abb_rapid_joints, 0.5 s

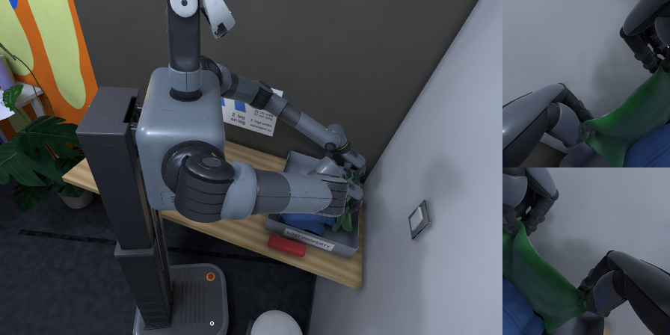R joints 79 9 -112 63 39 -67 120, 667 51 168, 21 -11 -97, 92 -32 23, 2, tips 14 33 124, 24 49 125, 6 53 127, -13 47 121. L joints 50 44 -63 66 71 -22 -5, 743 196 175, 22 -9 -97, -81 54 -23, 2, tips 16 -35 124, 24 -53 126, 6 -54 126, -13 -50 122. Torso joints 829. Base. Camera 77 -541 954, 19 70 -69, 98 -14 14
T_ROB_R: MoveAbsJ [79.1,9.1,-111.6,63.3,38.7,-67.4,120.4], vmax, fine, tool0;
T_ROB_R: g_MoveTo 2.0;
T_ROB_R: Set_thumb [14.2,32.6,123.5];
T_ROB_R: Set_index [23.6,49.1,124.5];
T_ROB_R: Set_middle [5.6,53.1,126.8];
T_ROB_R: Set_ring [-12.6,47.4,121.1];
T_ROB_L: MoveAbsJ [49.9,43.5,-62.6,66.2,71.0,-22.2,-4.7], vmax, fine, tool0;
T_ROB_L: g_MoveTo 2.0;
T_ROB_L: Set_thumb [15.9,-34.9,123.7];
T_ROB_L: Set_index [24.0,-52.9,125.6];
T_ROB_L: Set_middle [5.6,-53.8,126.2];
T_ROB_L: Set_ring [-12.8,-49.7,121.9];
Set_torso [828.7];
Set_base [0.0,0.0,0.0];

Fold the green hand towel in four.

T_ROB_R: MoveAbsJ [77.8,7.6,-111.8,65.5,37.0,-70.8,122.8], vmax, fine, tool0;
T_ROB_R: g_MoveTo 0.0;
T_ROB_R: Set_thumb [22.1,74.0,102.7];
T_ROB_R: Set_index [21.7,25.3,111.7];
T_ROB_R: Set_middle [5.6,36.8,118.1];
T_ROB_R: Set_ring [-13.1,47.9,120.9];
T_ROB_L: MoveAbsJ [44.7,47.5,-61.5,72.7,66.0,-19.9,-1.1], vmax, fine, tool0;
T_ROB_L: g_MoveTo 0.0;
T_ROB_L: Set_thumb [22.3,-74.9,102.8];
T_ROB_L: Set_index [22.0,-26.7,112.4];
T_ROB_L: Set_middle [5.6,-38.4,118.2];
T_ROB_L: Set_ring [-12.1,-47.6,120.4];
Set_base [0.1,0.0,0.0];
